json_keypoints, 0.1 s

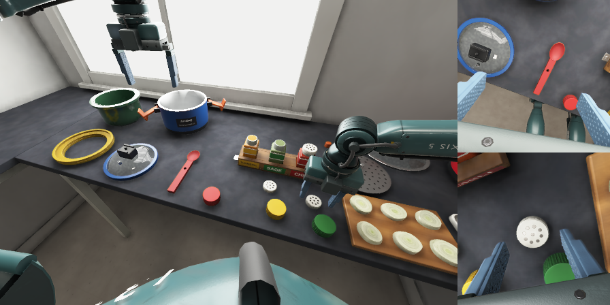R 401 -198 36, 0 0 -100, -28 -96 0, 63. L 540 263 279, 0 1 -100, 0 -100 -1, 110. Base. Camera 112 10 440, 73 9 -67, 12 -99 0
{"right": {"points": [401.2, -198.7, 156.4, 412.5, -158.6, 36.5, 389.2, -238.0, 36.3]}, "left": {"points": [539.5, 262.2, 399.5, 540.1, 197.9, 279.1, 539.9, 327.9, 279.8]}, "base": [0.0, 0.0, 0.000]}

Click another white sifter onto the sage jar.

{"right": {"points": [401.1, -198.8, 155.4, 411.2, -162.9, 35.5, 390.4, -233.7, 35.3]}, "left": {"points": [539.3, 262.1, 399.5, 540.0, 197.7, 279.2, 539.8, 327.7, 279.9]}, "base": [0.3, 0.0, 0.000]}
